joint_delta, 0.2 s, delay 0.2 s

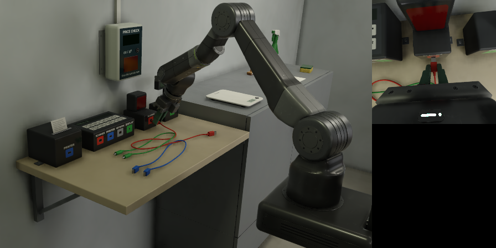R joints 14 60 61 12 33 -23, 758 -216 44, 47 0 -88, 0 -100 0, 16. Torso joints 438. Camera -220 1129 616, 50 -80 -33, -84 -55 5

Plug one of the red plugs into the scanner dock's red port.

R499511478501509502491
